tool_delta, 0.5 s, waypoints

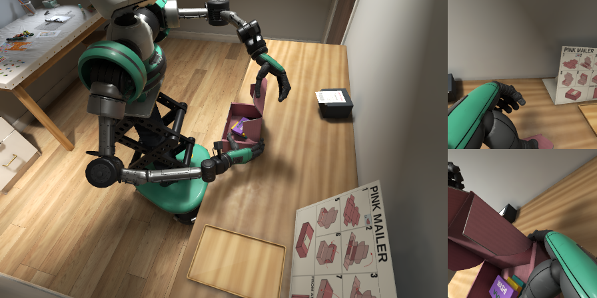R 45 715 612, 16 18 97, 97 14 -19, 96, tips 15 -16 120, 21 112 120, 4 114 121, -13 114 117, -28 112 96. L 123 523 626, -20 71 -68, -98 -9 19, 60, tips 15 -10 124, 21 -85 125, 4 -85 125, -12 -85 121, -27 -87 109. Base. Camera 1591, -4 79 62, 100 6 0

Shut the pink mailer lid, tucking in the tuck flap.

R500499499500500500500t500496498i500502499m500500500r500500500l499500501 L479559526501492501501t500500500i500500500m500500500r500500500 B500500500
